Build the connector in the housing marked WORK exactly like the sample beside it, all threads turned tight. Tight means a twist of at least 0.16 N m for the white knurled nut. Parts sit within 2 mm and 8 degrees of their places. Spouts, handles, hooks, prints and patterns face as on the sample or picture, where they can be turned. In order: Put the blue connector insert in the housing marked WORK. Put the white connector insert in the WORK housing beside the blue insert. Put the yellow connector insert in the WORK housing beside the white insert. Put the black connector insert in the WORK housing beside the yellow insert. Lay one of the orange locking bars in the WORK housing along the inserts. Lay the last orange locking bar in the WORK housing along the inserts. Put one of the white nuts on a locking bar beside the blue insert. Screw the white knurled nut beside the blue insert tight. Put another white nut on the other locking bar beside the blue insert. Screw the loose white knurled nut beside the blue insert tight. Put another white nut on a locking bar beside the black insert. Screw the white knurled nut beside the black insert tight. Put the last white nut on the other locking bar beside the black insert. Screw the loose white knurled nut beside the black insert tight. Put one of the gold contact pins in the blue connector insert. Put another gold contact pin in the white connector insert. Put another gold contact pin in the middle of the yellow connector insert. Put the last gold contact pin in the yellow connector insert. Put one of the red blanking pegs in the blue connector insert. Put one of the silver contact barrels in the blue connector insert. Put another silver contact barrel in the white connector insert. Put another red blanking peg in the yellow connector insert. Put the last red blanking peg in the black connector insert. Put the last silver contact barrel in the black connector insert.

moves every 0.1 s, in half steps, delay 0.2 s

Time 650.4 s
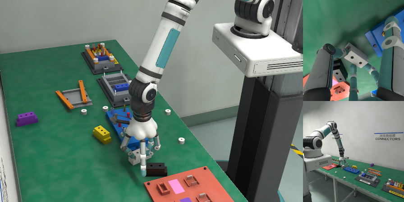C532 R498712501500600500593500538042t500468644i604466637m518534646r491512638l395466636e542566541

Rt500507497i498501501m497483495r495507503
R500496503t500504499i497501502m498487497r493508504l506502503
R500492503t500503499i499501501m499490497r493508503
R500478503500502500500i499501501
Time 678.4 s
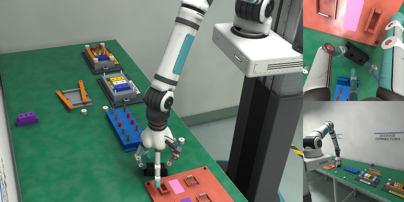C532 R510712489500600500404500528059t500462647i610464632m522531647r478530646l387464629e548566535

R501492504t500524489i494502504m487474488r507490495l506502505
R499478508t500517493i495502504m492474491r500499501l506502505
R496460518t500514495i494502504m496475492r497504503l506502504
R491442537500498500500t500510497i494502504m498477494r496506504l506502504
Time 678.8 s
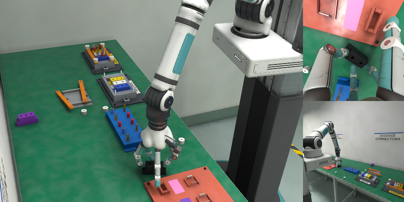C532 R510711489500600500404500527042t500469644i604466637m517536647r491513638l393465634e548565535

R483432561500496500500t500508498m498480495r495507504l506502504
R476434584500494500500t500506498i495501503m497484496r495507504l507502504
R471446603500492500500t500506498i496501502m495488496r496506503l507502504
R466464614502492499500t500505498m494490497r496505502l506502504
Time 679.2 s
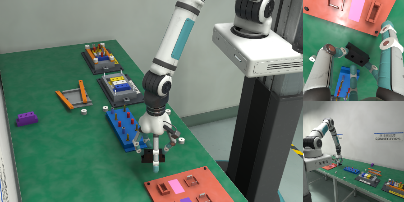C532 R507700497500600500403500526048t500466646i598468641m523532647r487518642l400468639e550556542

R466482617503492500500t500504498i497501501m495491497r497504501l505502503
R466492617501492502500i497501501m494490497l505502503
R464496618500492500500t500507498i497501501m493488496r500499500
R466498620502492499500t500512496i497501501m492486495r503496498l501500501
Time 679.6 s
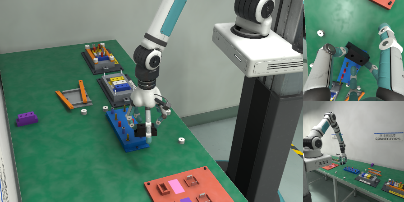C532 R500692521500600500402500520054t500464646i593469643m523532647r483524645l408470644e548546556

R467498618503492500500t500515494m491484493r505494497
R466498617501492502500t500514495m492484494r503496498
R466500617501492502500m493484495
R466500620501492502500t500511497m494484495r500500501l500500499
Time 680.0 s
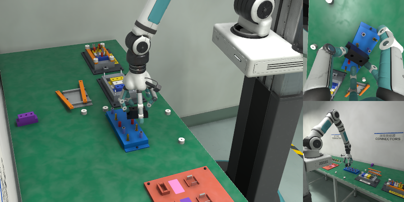C532 R492692546500600500401500514051t500465646i589471645m521532647r484522643l410471645e543544569

R466498620500492500500t500510497m495485495r499501501
R466498617502492499500t500509497m495486495r499502501
R466498617503492500500t500507498m496487496r498503501l501500500
R466498617501492502500t500505499m497489497r497504502
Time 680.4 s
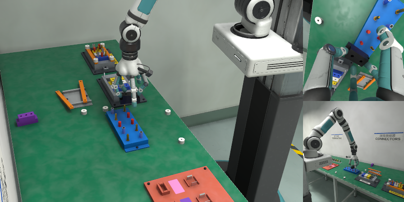C532 R484692572500600499400500508050t500465646i589471645m521532647r485520643l411471645e539544583

R466498617501492502500m497490497l500500501
R466498617501492502500t500505498i502500499r498503501l498500500
R466498617502492499500t500505498i504499499m497492497l496499498
R467498611502492499500t500504499i506498498m497492498r498502501l495499497
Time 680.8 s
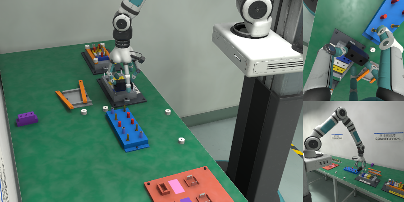C532 R475692598500600499400500501053t500464647i589471645m523531647r483524645l411471645e536547596

R471498600501494502500t500506498i505498497m496491497r499501500l495498497
R477500585501496502500t500509497i501500499m495489496r501498499l498499499
R481502567501496502500i499500500l502500501
R487512545t500510497i496501502r502497499l504501502
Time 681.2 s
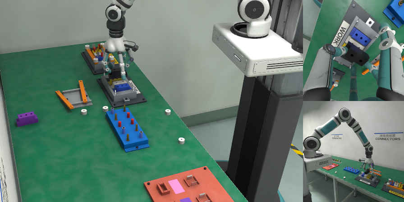C532 R468692622500600499400500495055t500463647i595469643m522531647r481526645l406470643e533552608

R492524526501498502500t500511496i496501502m494488496l504502502
R498530514i496501502l503501502
R499528506t500509497m494489497l502501501
R503520500i498501501m495489496
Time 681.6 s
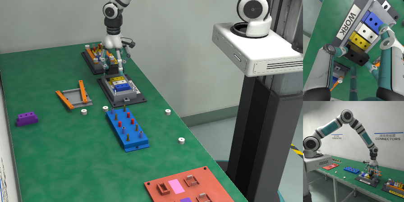C532 R464695633500600499400500493053t500464647i592470644m522531647r483523644l408470644e530557614

R502510499l502500501
R502502499t500508498m496489497r500501501
Rt500507498
hold
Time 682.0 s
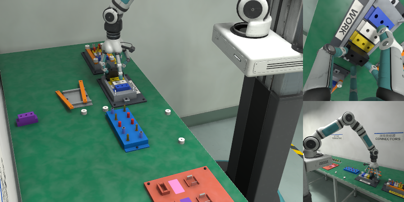C532 R464700634500600500400500493052t500464647i590471645m522532647r483523644l410471645e528560615

Rr499501500
Rt500505498m497491497r499501500l499500499
Ri502499499r498502500l497499498
Rt500504499i504499498m497492498l495499497
Rt500507498m496490497r500500499
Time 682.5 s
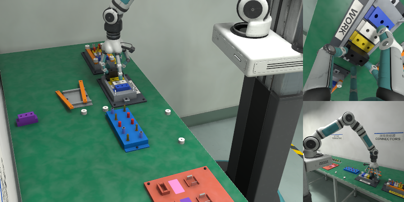C532 R464700634500600500400500493054t500464647i589471645m522531647r482524645l411471645e528560615

Rt500510497i502499499m494488496r502497499l499500500
Rt500511496i499500501l502501501
Rt500511496i498501501m493487496r502497499
R503498498t500510497i497501501m494488497r501499500l503501501
Rt500508497m495488496
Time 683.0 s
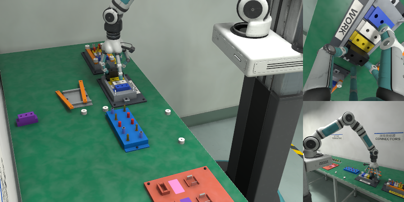C532 R464700634500600500400500493053t500464647i593470643m522531647r483524644l407470643e528560615

Ri499500501m495488496r499501500l501500501
Rt500506498m496489497r499502501
Rt500505498m497490497r498502501
Ri507498495l492497495
Rt500506498i511496493l487496492
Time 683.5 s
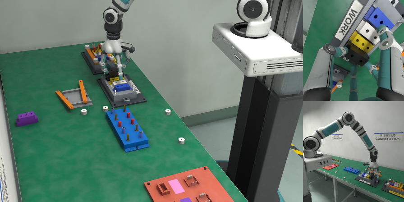C532 R464700634500600500400500493052t500464647i590471645m522532647r483523644l410471645e528560615

Ri513496492m496491497l486496491
Ri514496490l487496491
Ri511496491l489496491
Ri509497492
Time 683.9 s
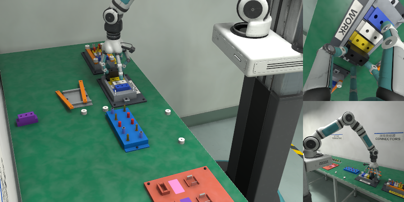C532 R464700634500600500400500493054t500464647i599468639m523531647r482524645l400467639e528560615

hold
Rm495492497
hold
hold
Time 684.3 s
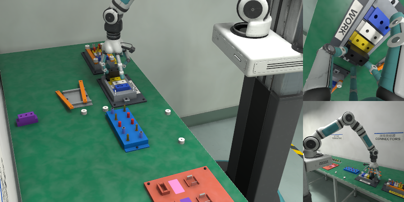C532 R464700634500600500400500493054t500464647i611464630m523531647r482524645l389464630e528560615

R503498500504500502500
R503500500507500502500
R504504499505500504500
R504510499
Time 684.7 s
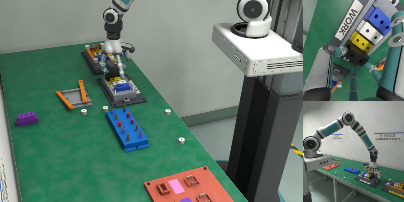C532 R464700634499600501400499493054t500464647i612464629m521531647r482524645l389464630e528559615

R503514500
R501520502
R501520502
R503518500
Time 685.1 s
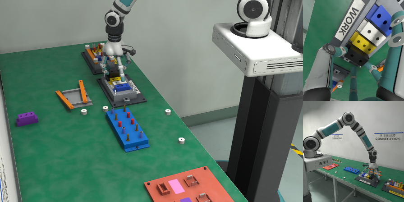C532 R465703634498600503400498493054t500464647i612464629m521531647r482524645l389464630e527560614

R503512500
hold
R502500499502500499500
hold
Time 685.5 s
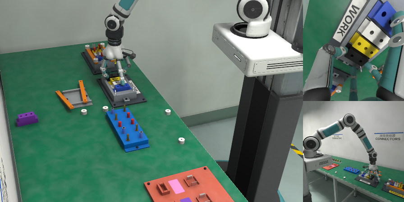C532 R464707634498600503400498493054t500464647i612464629m522531647r482524645l389464630e526563615

hold
R503498500
hold
hold
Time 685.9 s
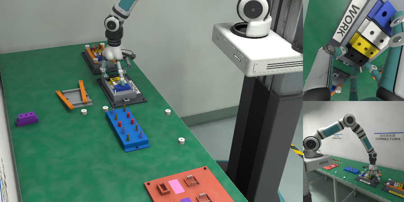C532 R464707634498600504400498493054t500464647i612464629m522531647r482524645l389464630e525563615

Rt500503499m498496499
Rt500499500m500499500
Rm500501500
Rt500499500r499501500
Rt500499500m501500500r499502500
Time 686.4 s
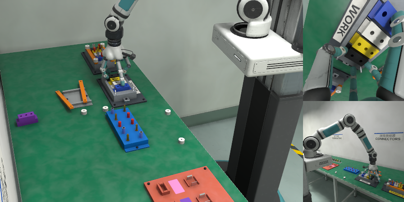C532 R465707634498600504400498493055t500463647i612464629m522532647r482524645l389464630e525563615

Rt500499500m501500500
Rt500495500m503503499r497505500
Rt500495500m504505499r494508501l499500500
Rm503503499r494508501
Rt500498500i501500500m501500500r496506501l499500500
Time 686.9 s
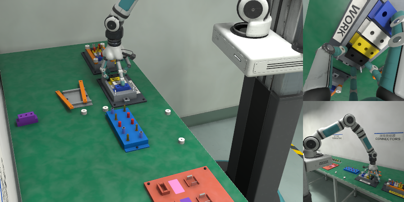C532 R465707634498600504400498493060t500461647i612464629m524534647r481527645l389464630e525563615

hold
Ri500500501r499502501
Ri500500501
R502494499
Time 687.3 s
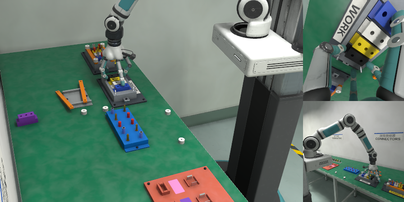C532 R465707634498600504400499493071t500457647i613463629m526536647r475534646l387463629e525563615

R502486499
R503476500i501500499
R503472500
R503474500
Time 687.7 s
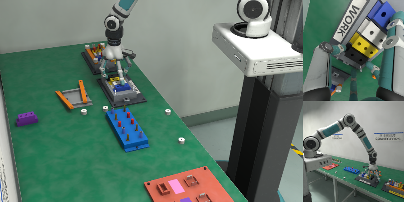C532 R465706634498600504400499493072t500456647i612464630m526535647r474536647l387463629e526563614

R500480500i502499498
R500486500
hold
R503496500i500500499
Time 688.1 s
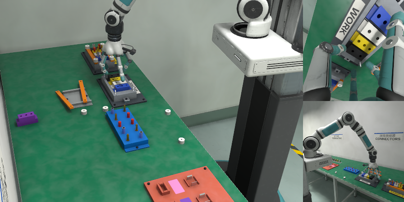C532 R465701634498600504400498493072t500456647i612464630m526535647r474536647l387463629e528559614

hold
hold
Ri504499497
Rt500496501m502503501r498503501
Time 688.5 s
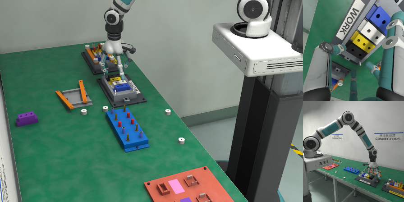C532 R465700634498600504400498493072t500456647i611464631m526535647r474536647l387463629e528559614

Rt500477502m513518502r486518502
Rt500452496i501499498m529540496r471540496
Rt500440484m536549486r463551485l500500499
Rt500451480i499500500m532544479r468544479l500500499
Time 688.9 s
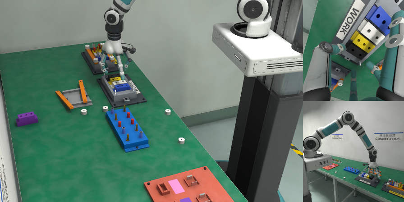C532 R465700634498600504400499493083t500450648i613463629m529540648r471540648l387463629e528559614

Rt500472484l500500499
Rt500488491r492511490
hold
Rt500495495
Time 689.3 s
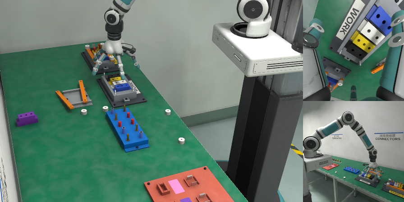C532 R465700634498600504400499493158t500392635i612463629m567592632r433593632l390464632e528559614

Rt500498498
R502498499t500502501i498501502m499498502r501498502l499500498
R498498497500502500500i497501503m498497503r502497503l500500499
R488498491498510501500t500509506i486505510m491488510r509488510l510503506
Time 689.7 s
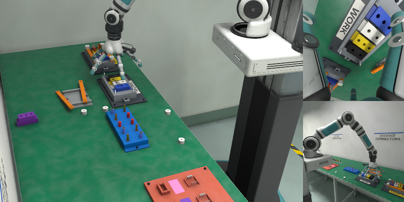C532 R465700634498600504400499493158t500384628i611464629m570596628r430596628l391465633e528559614

R470498480498524501500t500502502i498501501m498498502r502498502l498499497
R452498467499538498500t500507505i492503506m495493506r505493506l504501501
R428498452499554498500t500499499i504499496m502503497r498502497l493498492
R411500443497568500500t500498498i504499496m502503497r498503497l494498493
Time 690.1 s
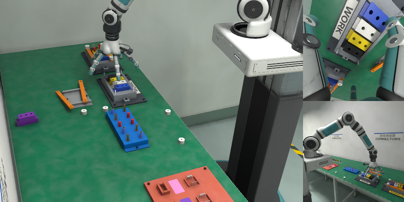C532 R461700632498600503400498502158t500389632i603466636m564588635r436589635l400467640e527560613

R404500437497574502500t500496497
R406502436497572502500
R416512443497564502500
R429526454498554501500l499500499
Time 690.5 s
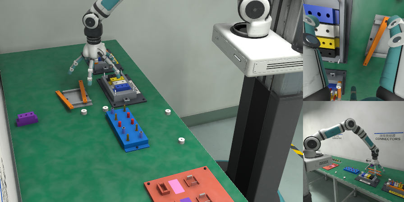C532 R443700620501600502412499548158t500388630i606466633m566591632r434591632l393465633e519571606

R449536466498542501500
R466540478498528504500
R481532489498514504500
R495524496498506501500
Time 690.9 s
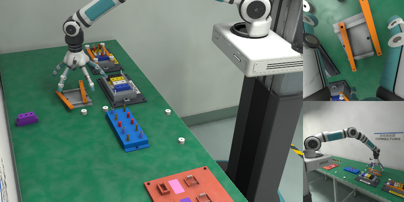C532 R427706609501600501440500580158t500387630i606466633m567592632r433592632l393465632e512589601

R500512500
R501506502
hold
R503498500
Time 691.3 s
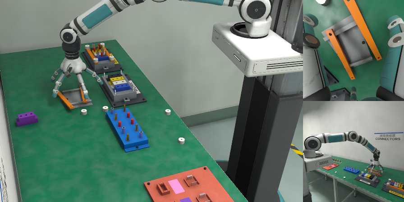C532 R424712607501600500446501584158t500387630i606466633m567592632r433592632l393465632e511596601

hold
hold
hold
R501504502
